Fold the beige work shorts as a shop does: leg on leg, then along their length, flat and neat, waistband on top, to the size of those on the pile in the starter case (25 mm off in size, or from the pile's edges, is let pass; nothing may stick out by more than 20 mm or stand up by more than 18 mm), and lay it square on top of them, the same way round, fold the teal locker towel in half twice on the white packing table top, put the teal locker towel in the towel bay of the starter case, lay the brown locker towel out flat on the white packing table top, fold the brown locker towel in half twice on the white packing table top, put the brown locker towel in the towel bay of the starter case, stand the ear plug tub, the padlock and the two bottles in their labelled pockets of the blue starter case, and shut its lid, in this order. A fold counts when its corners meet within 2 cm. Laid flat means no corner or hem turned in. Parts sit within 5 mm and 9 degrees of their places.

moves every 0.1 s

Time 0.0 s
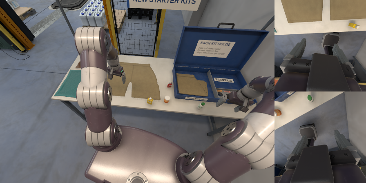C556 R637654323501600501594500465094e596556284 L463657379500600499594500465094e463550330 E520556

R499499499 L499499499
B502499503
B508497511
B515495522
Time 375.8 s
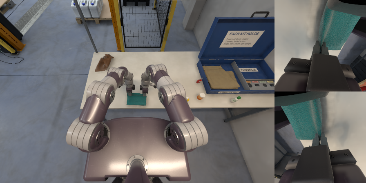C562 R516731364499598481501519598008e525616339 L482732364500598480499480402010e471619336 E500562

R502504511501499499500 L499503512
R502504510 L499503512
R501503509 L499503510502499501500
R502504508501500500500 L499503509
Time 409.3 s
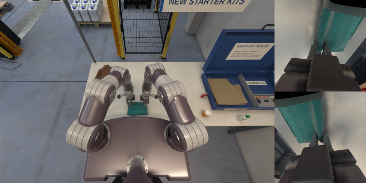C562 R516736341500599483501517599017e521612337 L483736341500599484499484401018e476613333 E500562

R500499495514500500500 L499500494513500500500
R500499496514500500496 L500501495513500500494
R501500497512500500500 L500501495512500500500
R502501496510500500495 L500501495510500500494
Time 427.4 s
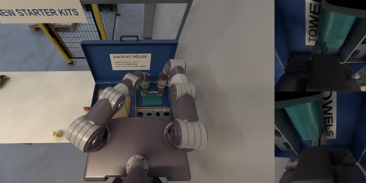C562 R549729363500599484500516599009e548609342 L515730362500599484500484401012e490623330 E500562

R499477495501500500500 L499476495
R499475493501500500500 L499474494501500500500
R500473492501500500500 L499473492502500500500
R500472490501500500500 L499472489
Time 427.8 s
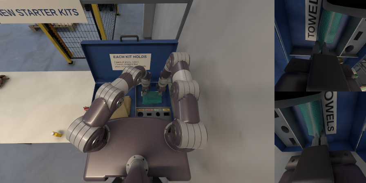C562 R549718361500599487499513599009e548597342 L515719360501599487500487401012e492608330 E500562

R499472488502500500500 L499471487501500501500
R499471487502500500500 L499471486502500501500
R497470485502500500500 L497471486502500500500
R495470484502500500500 L495470485502500500500
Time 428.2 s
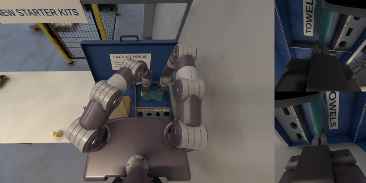C562 R549706356500600491499509600009e548583338 L515707355500600491500491400012e492592326 E500562

R490470483502500500500 L490470483503500500500
R486471482503500500500 L486471481503500500500
R482473482503500500500 L482473481503500501500
R480476483503500500500 L479476483502500501500
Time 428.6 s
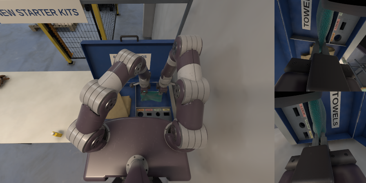C562 R543694349500600495500505600009e544569333 L509694348500600496500496400012e489576321 E500562

R479482486503500500500 L478482486502500501500
R478487489502500500500 L478487489502500501500
R477491492501500500500 L477491491
R476494493501500500500 L476493493501500500500
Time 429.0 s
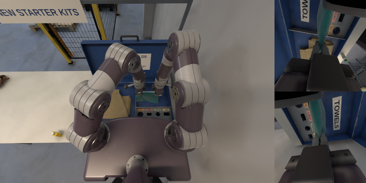C562 R534687344500600498500502600009e536562328 L500688343500600499501499400012e484568318 E500562

R475495494 L475495493
R475495494 L474496494
R476497495501500500500 L474497495501500501500
R477498497 L476498496
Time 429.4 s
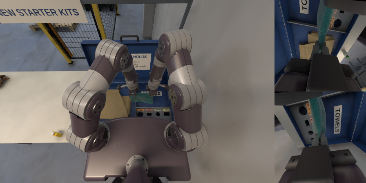C562 R524686342500600499500501600009e528561325 L490687341501600500500500400012e478564318 E500562

R479498498 L479498497
R482499498 L482499498
R490500499 L489499498
hold
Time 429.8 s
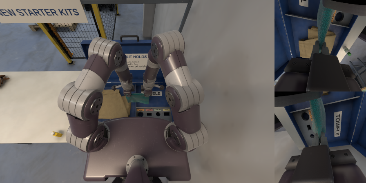C562 R516685341500600499500501600009e523561323 L483686340500600500500500400012e474563318 E500562

hold
R501500499501500500500
hold
hold
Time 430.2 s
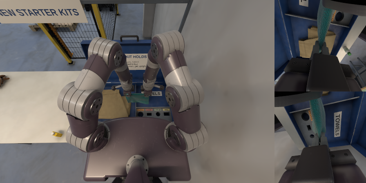C562 R516685341500600499500501600009e523561323 L482686340500600500500500400012e473563318 E500562

hold
hold
B500502500
B499506500
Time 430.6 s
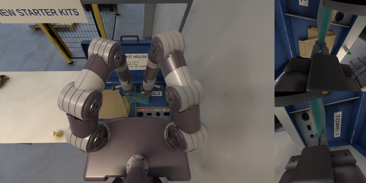C562 R516685341500600499500501600009e523561323 L482686340500600500500500400012e473563318 E500562

B498510500
B498515500
B497519500
B496524500
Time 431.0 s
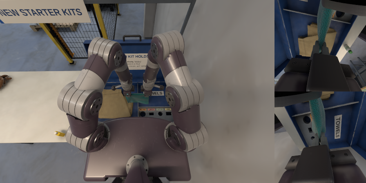C562 R516686341500600499500501600009e522561323 L482686340500600500500500400012e473563318 E500562

B496528500
B495532500
B494536500
B494540500
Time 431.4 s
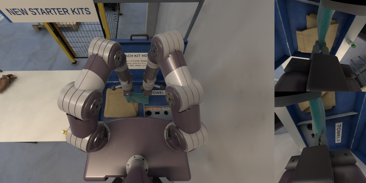C562 R516686341500600499500501600009e522561323 L482686340500600500500500400012e473563318 E500562

B494544501
B493548501
B492551500
B491554500
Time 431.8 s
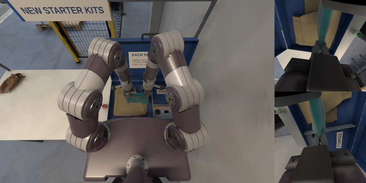C562 R516686341500600499500501600009e522561323 L482686340500600500500500400012e473563318 E500562

B491556500
B491559500
B490562500
B490565501
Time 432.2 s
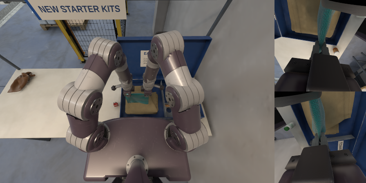C562 R516686341500600499500501600009e522561323 L482686340500600500500500400012e473563318 E500562

B490567501
B490568500
B489570500
B489571500
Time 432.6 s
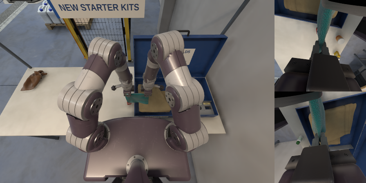C562 R516686341500600499500501600009e523561323 L482686340500600500500500400012e473563318 E500562

B489572501
B488573501
B488574500
B489574500
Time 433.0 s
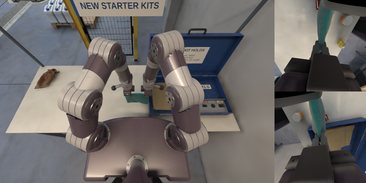C562 R516686341500600499500501600009e523561323 L482686340500600500500500400012e473563318 E500562

B489573500
B489573500
B489572501
B489571501
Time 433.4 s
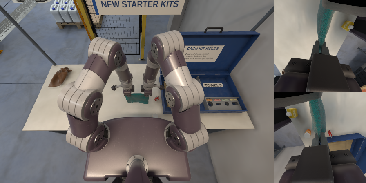C562 R516686341500600499500501600009e523561323 L482686340500600500500500400012e474563318 E500562

B489570500
B489569500
B490567500
B490565500
